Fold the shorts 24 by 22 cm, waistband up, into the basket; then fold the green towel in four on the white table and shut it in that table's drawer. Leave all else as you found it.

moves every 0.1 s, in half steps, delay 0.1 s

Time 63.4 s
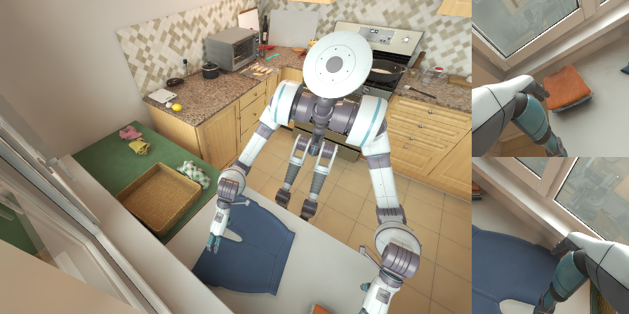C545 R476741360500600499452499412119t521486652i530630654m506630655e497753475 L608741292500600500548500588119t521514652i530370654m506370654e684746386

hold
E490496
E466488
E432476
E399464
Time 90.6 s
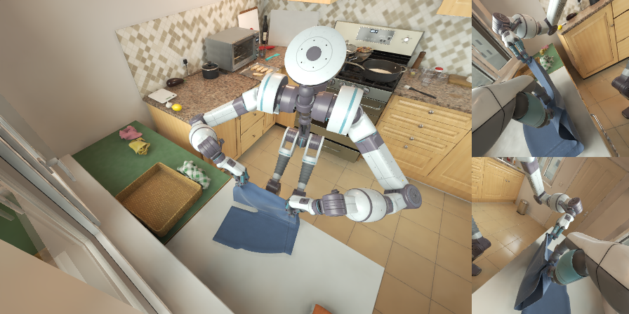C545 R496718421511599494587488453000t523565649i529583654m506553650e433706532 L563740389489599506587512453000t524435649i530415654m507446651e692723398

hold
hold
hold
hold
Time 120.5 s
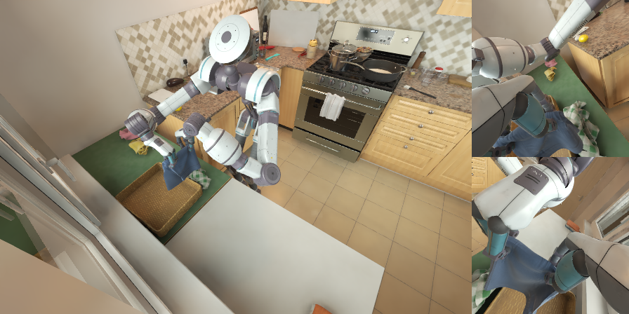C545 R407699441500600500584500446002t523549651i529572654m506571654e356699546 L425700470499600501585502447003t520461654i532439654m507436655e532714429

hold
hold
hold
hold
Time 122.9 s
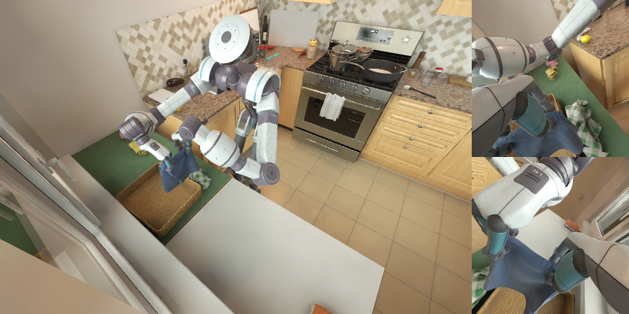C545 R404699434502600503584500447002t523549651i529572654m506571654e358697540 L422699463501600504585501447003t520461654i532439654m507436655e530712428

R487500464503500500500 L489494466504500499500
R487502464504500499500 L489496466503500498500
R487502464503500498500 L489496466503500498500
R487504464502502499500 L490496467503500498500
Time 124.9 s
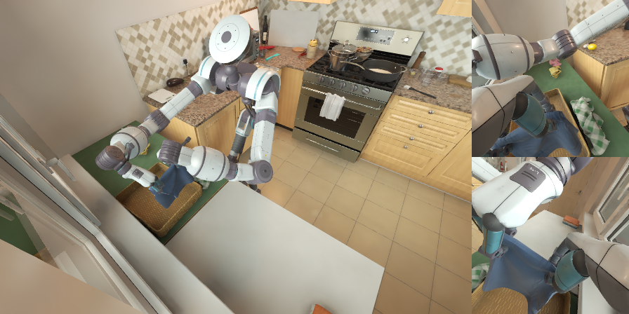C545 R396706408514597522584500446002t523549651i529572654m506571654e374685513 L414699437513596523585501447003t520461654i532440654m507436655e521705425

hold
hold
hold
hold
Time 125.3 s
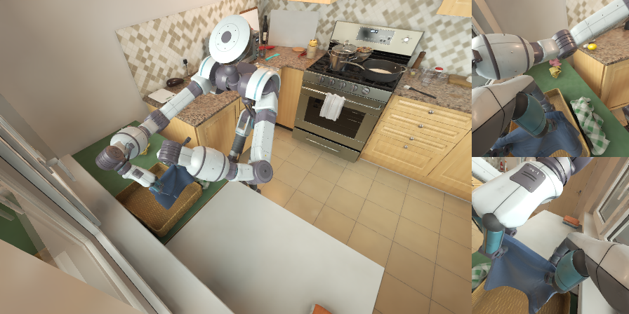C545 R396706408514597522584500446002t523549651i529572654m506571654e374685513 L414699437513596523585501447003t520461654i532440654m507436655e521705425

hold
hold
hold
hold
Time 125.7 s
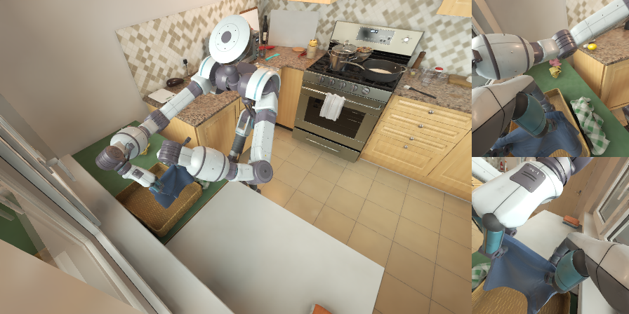C545 R396706408514597522584500446002t523549651i529572654m506571654e374685513 L414699437513596523585501447003t520461654i532440654m507436655e521705425

hold
hold
hold
hold
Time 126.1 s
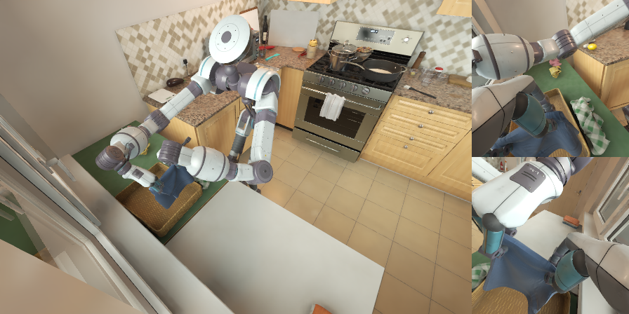C545 R396706408514597522584500446002t523549651i529572654m506571654e374685513 L414699437513596523585501447003t520461654i532440654m507436655e521705425

hold
hold
hold
hold
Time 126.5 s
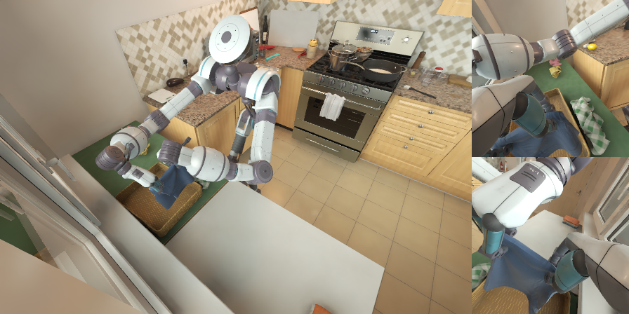C545 R396706408514597522584500446002t523549651i529572654m506571654e374685513 L414699437513596523585501447003t520461654i532440654m507436655e521705425

hold
hold
hold
hold
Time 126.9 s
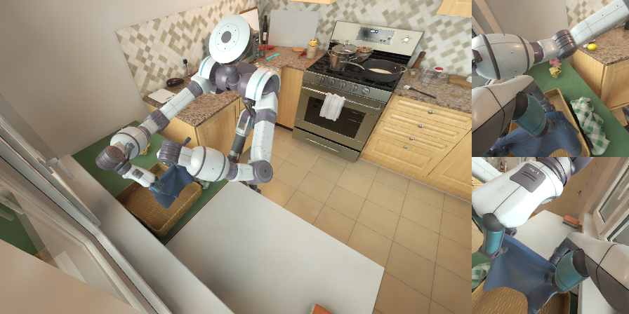C545 R396706408514597522584500446002t523549651i529572654m506571654e374685513 L414699437513596523585501447003t520461654i532440654m507436655e521705425

hold
hold
R519502485 L523498490498500501500
R539502472497500502500 L544500476497500502500
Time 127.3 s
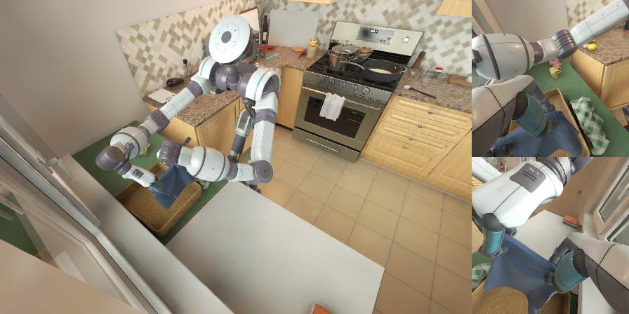C545 R396706408514597522584500446002t523549651i529572654m506571654e374685513 L414699437513596523585501447003t520461654i532440654m507436655e521705425

R551502465495500504500e520494480 L555500470497500502500
R550500466 L554500471497500502500
R544500468497500502500 L549500472497500502500
R541502471495500504500 L544502476497500502500
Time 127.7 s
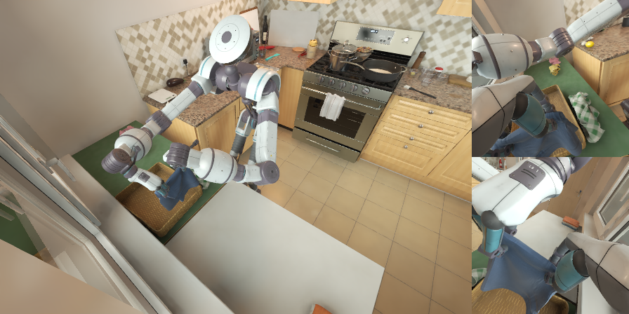C545 R406706402513597521585500447002t523549651i529572654m506571654e379684508 L424699431511597521585501447003t520461654i532440654m507436655e530705424

R538502473495502504500 L543504477
R538500473494502502500 L541504478496500501500
R536500475494500502500 L540504479
R533502477495500504500 L536506482497500502500
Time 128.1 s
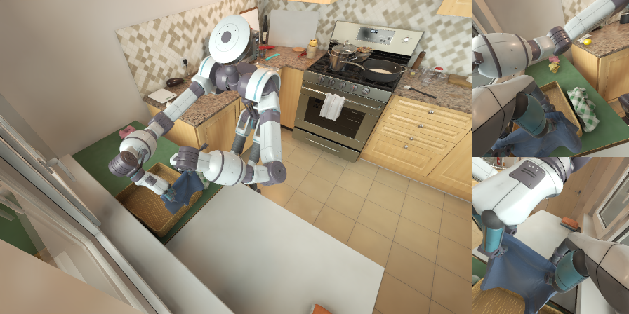C545 R414707396511598518584500446002t523549651i529572654m506571654e384683504 L433700425510598519585502447003t520461654i532440654m507436655e538706424

R530502479495500504500 L533508484497500502500
R525500483 L530508487496500501500
R522500486494500502500 L527506489496500501500
R519502488 L523508490
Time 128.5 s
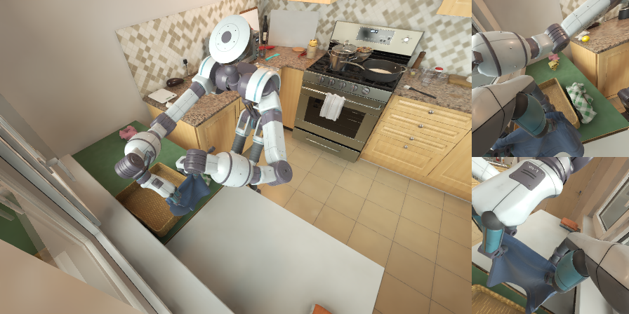C545 R420707392510598516584500446002t523549651i529572654m506571654e388683501 L439702422508598516585502447003t520461654i532440654m507436655e545706425

R515508491495500504500 L519514492497500502500
R514514489495500504500 L518522494497500502500
R515524491495500504500 L516530495497500502500
R514532492494500502500 L516538495496500501500
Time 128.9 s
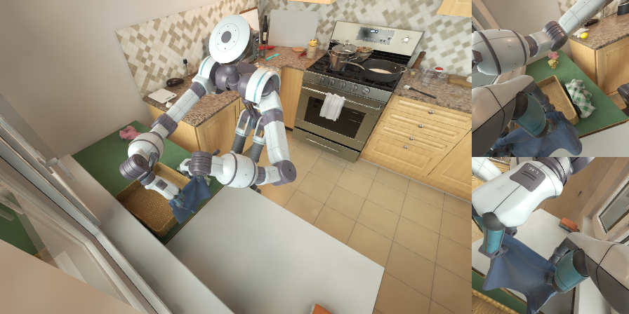C545 R425708389508599513584500447002t523549651i529572654m506571654e389684500 L443705419506599514585502447003t520461654i532440654m507436655e551707426

R512540493494500502500e499518506 L516544495494500502500
R511544494495500504500 L515550496
R509542495495500504500 L512550499497500502500
R508542497 L510548500495500504500
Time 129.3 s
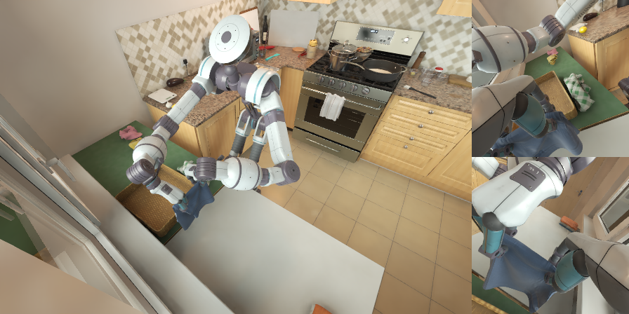C545 R428716388506599510585500447002t523549651i529572654m506571654e390688501 L446714418505599511585502447003t520461654i532440654m507436655e556711429

R505538496494502502500 L507540499495500504500
R504532499 L506534501496500501500
R498524501496500501500 L501530504496500501500
R492518506496500501500 L498524507494500499500
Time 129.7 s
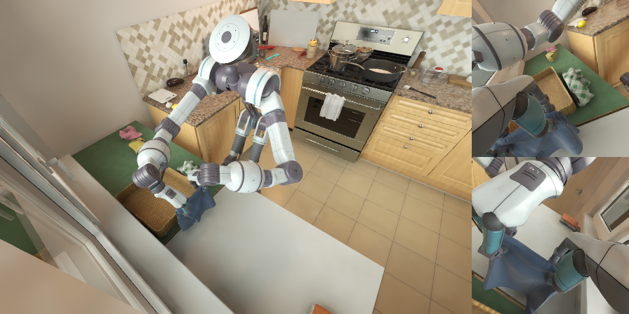C545 R429724387504600507584500446002t523549651i529572654m506571654e391693503 L448722417503600508585502447003t520461654i532440654m507436655e560714431

R486516508494500499500 L492520509
R481514512494500499500 L484518512496500498500
R478512514494500499500 L479518516496500498500
R475512517496500498500 L476516518494500499500
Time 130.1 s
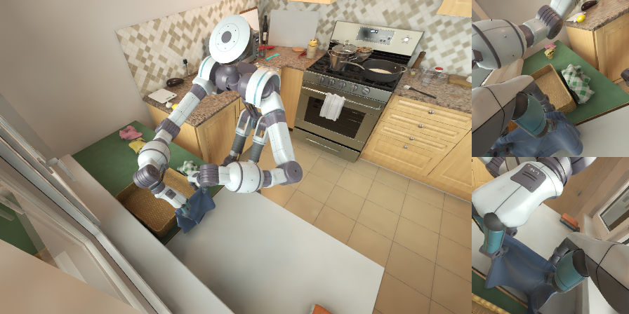C545 R427728388504600504584498446002t523549651i529572654m506571654e389696506 L446727418503600505585500447003t520461654i532440654m507436655e560716432

R472512519496500498500 L473514521
R470510521494500499500 L472514522496500498500
R468510520494500499500 L470514523496500498500
R467510523496500498500 L470512523496500498500
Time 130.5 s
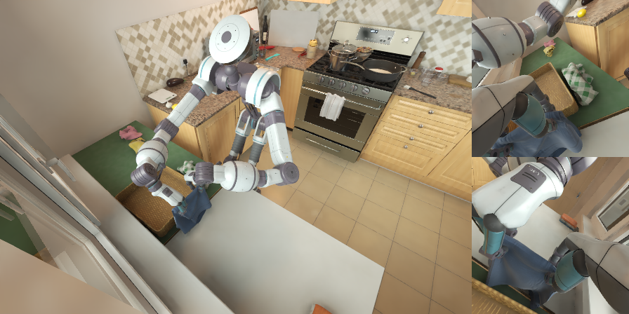C545 R422730391505600501584496446002t523549651i529572654m506571654e384700511 L441731421504600502584498447003t520461654i532440654m507436655e556718433

R467510523496500498500 L468512525494500499500
R468510520496500498500 L470512523494500499500
R470512521496500498500e476510528 L472514522
R470512521496500498500 L472514519497500500500
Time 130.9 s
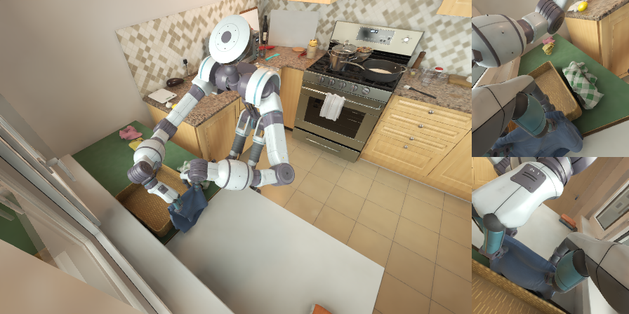C545 R415733396507600497584493447002t523549651i529572654m506571654e380704517 L434734426506600498584494447003t520461654i532440654m507436655e551720433

R472512519496500498500 L473516521496500498500
R474514518498500497500 L475516520495500496500
R474514518498500497500 L475516520496500495500
R474514518498502497500 L476516518
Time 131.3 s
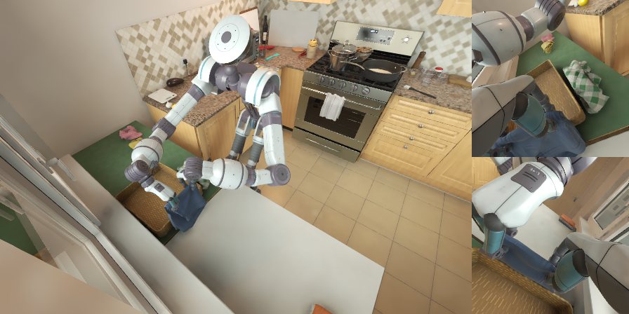C545 R409735400509600495584490447002t523549651i529572654m506571654e377706522 L428737430507600496584492447003t520461654i532440654m507436655e545721434

R474514518496500495500 L475516520498500497500
R474514518496500495500 L475514520498500497500
R472516519498500497500 L475514520498500497500
R472516519498500497500 L474516518498500497500
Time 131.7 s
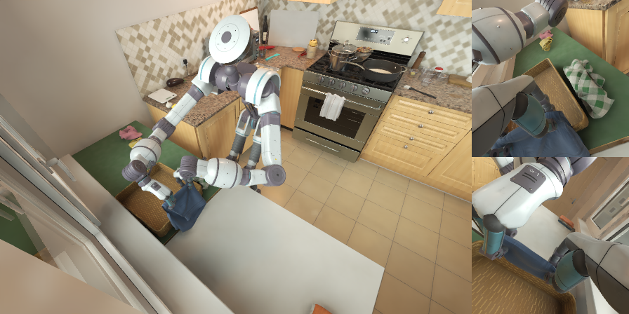C545 R404739404512599493584486447002t523549651i529572654m506571654e374709527 L423740434510599494584488447003t520461654i532440654m507436655e540722434

R472514516496500495500 L474516518496500495500
R472516516496500495500 L475516520
R474518518498500497500 L473516521498498497500
R472516519498500497500 L473516521498500497500
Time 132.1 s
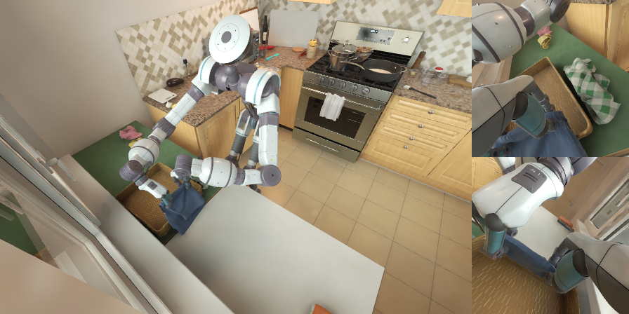C545 R399742407514599491583483447002t523549651i529572654m506571654e373712532 L418743437513599493583485447003t520461654i532440654m507436655e534723435

R472514519498500497500 L473516521496500495500
R474516518498500497500 L475514520
R483512511 L484510512499500498500
hold
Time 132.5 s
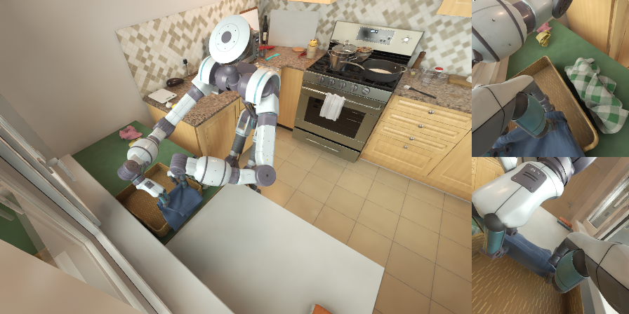C545 R393745410517598490583480448002t523549651i529572654m506571654e371714536 L412747440516598491583481448003t520461654i532440654m507436655e528724436

hold
hold
hold
R498498501
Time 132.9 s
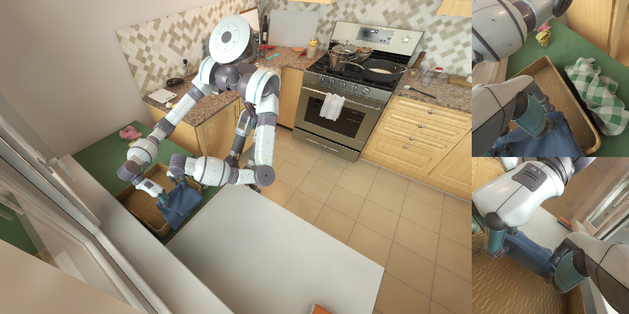C545 R392746411517598489583480448002t523549651i529572654m506571654e371715536 L411747441517598491583481448003t520461654i532440654m507436655e527724436

hold
hold
hold
hold
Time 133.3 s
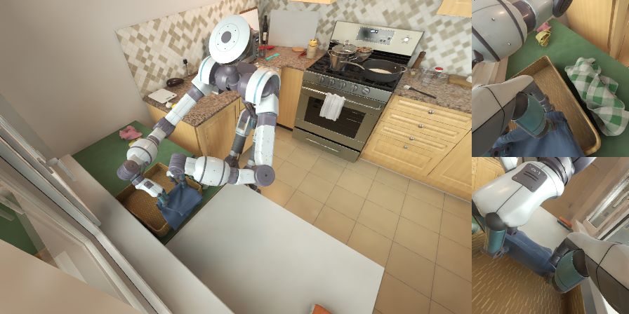C545 R392746411517598489583480448002t523549651i529572654m506571654e371715537 L411747441516598490583481448003t520461654i532440654m507436655e527724436

hold
hold
hold
hold
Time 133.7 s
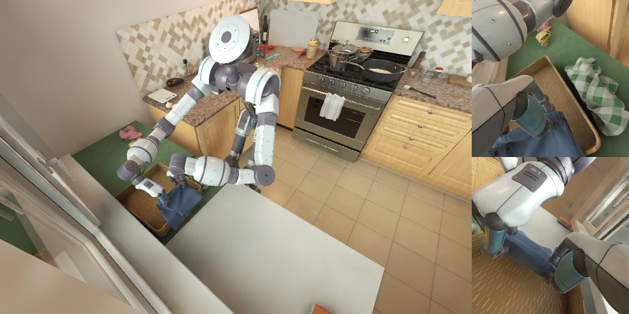C545 R392746411517598489583480448002t523549651i529572654m506571654e371715537 L411747441516598490583481448003t520461654i532440654m507436655e527724436

hold
hold
hold
hold
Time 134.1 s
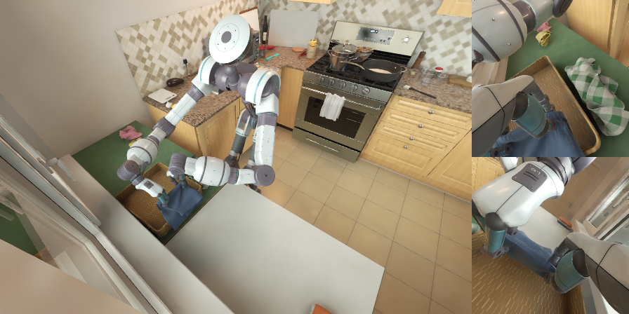C545 R392746411517598489583480448002t523549651i529572654m506571654e371715537 L411747441516598490583481448003t520461654i532440654m507436655e527724436

hold
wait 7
R491506507499500498500 L491508507499500498500
R481516512498500497500 L481516515498500497500
R475520517498500497500 L476520518498500497500
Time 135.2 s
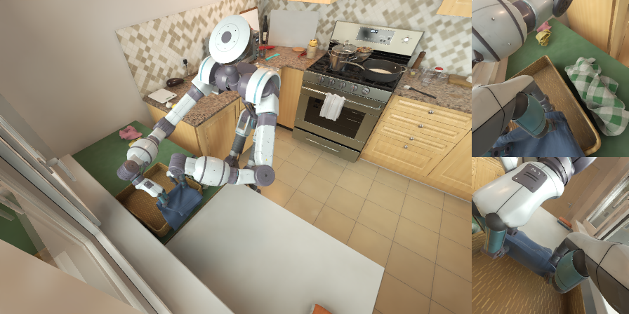C545 R392747412518598489583479448002t523549651i529572654m506571654e371715537 L411748441517598490583481448003t520461654i532440654m507436655e526724437

R475518517498500497500 L475520517498500497500
R475518517498502497500e492504519 L475520517498500497500
R475520517498502497500e492504519 L476518518
R475516517498500497500e494504515 L476518518498500497500
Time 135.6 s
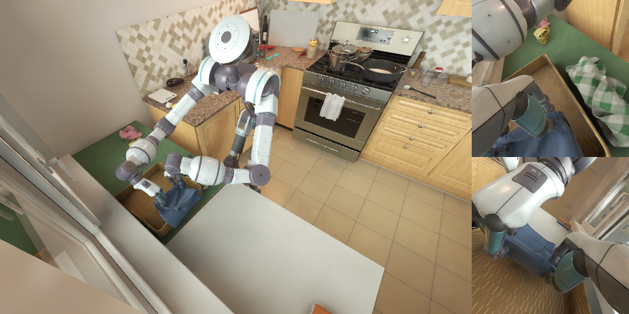C545 R386751415520597488582476448002t523549651i529572654m506571654e370717541 L405752445520597489582477448003t520461654i532440654m507436655e521725438

R478518517498500497500e495508514 L476518518
R475516517498500497500 L475516517498500497500
R475516517498500497500 L475516517
R475514517498500497500 L474514518496500498500
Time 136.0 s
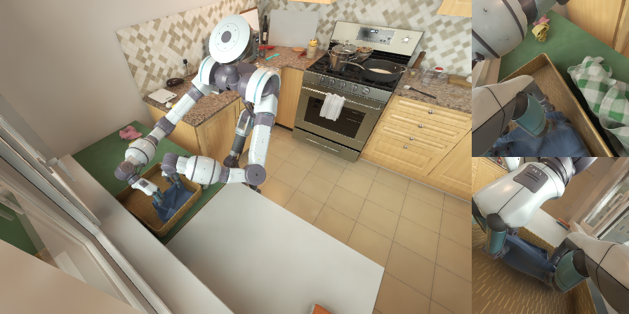C545 R381754419522596486581473448002t523549651i529572654m506571654e369718544 L400756448522597487582475448003t520461654i532440654m507436655e515726440

R474516518 L474514518
R472514519499500498500 L472514519499500498500
R472514519498500497500 L474516518498500497500
R472514519498500497500 L472514519498500497500
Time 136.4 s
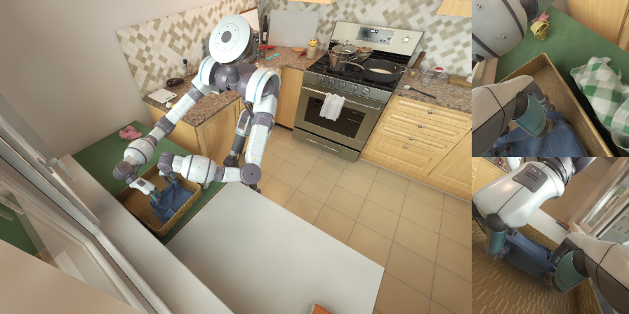C545 R376758422524596485581471448002t523549651i529572654m506571654e368719548 L395759452523596486581473449003t520461654i532440654m507436655e509726442

R472516519498500497500 L472512519
R474512518 L474510518499500498500
R474508518500500497500 L474508518498500497500
R475504517500500497500 L475508517
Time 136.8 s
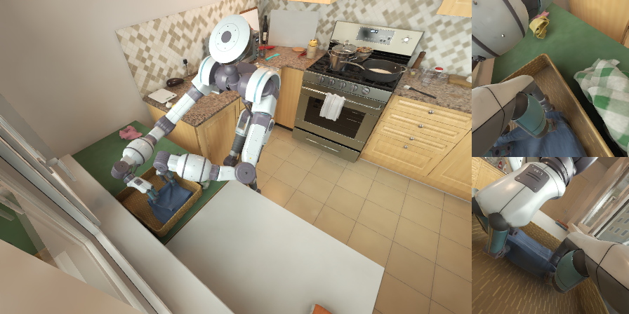C545 R370761426526595483580469449002t523549651i529572654m506571654e367721550 L389762456526595485581470449003t520461654i532440654m507436655e503726445

R475506517 L475506517
R477506516499500498500 L477506516
R475504514 L477502516
R475504514 L477502516499500498500
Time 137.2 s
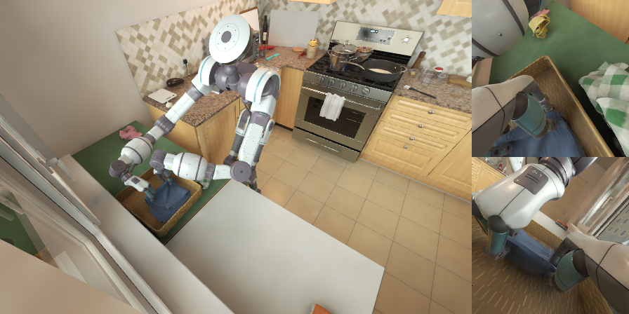C545 R365762429528595483580467449002t523549651i529572654m506571654e366720552 L384763459527595484580469450003t520461654i532440654m507436655e497726447

R477502516 L475504514
R478502514499500498500 L475502514
R480502513 L479500512
R488502507 L488500507498500501500
